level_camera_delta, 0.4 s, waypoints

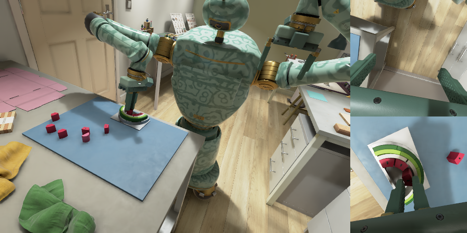R -129 391 621, -13 97 -20, -55 -24 -80, 14. L 355 141 545, 0 100 0, 94 0 -34, 110. Base. Camera 1218, 8 55 83, 99 -15 0

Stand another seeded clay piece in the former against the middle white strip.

R502514496500488500497 L500500500 B500500500
